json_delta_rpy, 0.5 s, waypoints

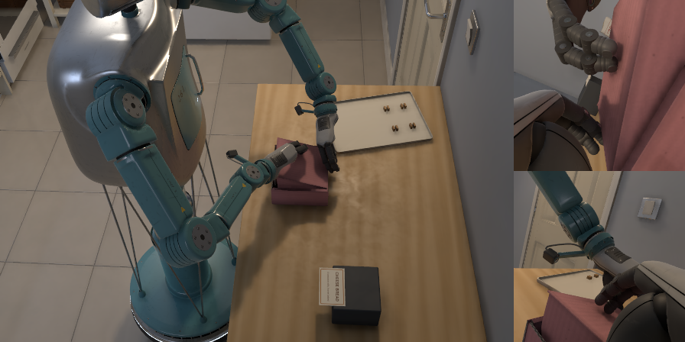R 367 11 90, 7 61 -79, 82 43 39, 70, tips 15 5 125, 21 90 125, 4 90 126. L 501 21 56, 34 -36 -87, 10 93 -34, 36, tips 15 -21 124, 21 -72 126, 4 -72 125. Base. Camera 430 -1081 1309, -9 65 -76, 100 7 -5

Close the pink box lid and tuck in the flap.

{"right": {"position": {"x": -0.1, "y": -3.4, "z": 1.3}, "rotation": {"roll": -0.2, "pitch": 9.0, "yaw": -0.1}, "grip": 0.96, "thumb": {"thumb_x": -3.4, "thumb_y": -13.4, "thumb_z": -0.9}, "index": {"index_x": 0.0, "index_y": 7.8, "index_z": -0.1}, "middle": {"middle_x": -0.1, "middle_y": 8.6, "middle_z": 0.0}}, "left": {"position": {"x": -0.2, "y": 0.2, "z": -0.4}, "rotation": {"roll": 0.0, "pitch": 0.0, "yaw": -0.1}, "grip": 0.38, "thumb": {"thumb_x": -0.1, "thumb_y": 0.2, "thumb_z": 0.0}, "index": {"index_x": 0.5, "index_y": 0.4, "index_z": 0.0}, "middle": {"middle_x": 0.0, "middle_y": -0.2, "middle_z": 0.1}}, "base": {"forward": 0.1, "left": -0.1, "turn_left": 0.0}}
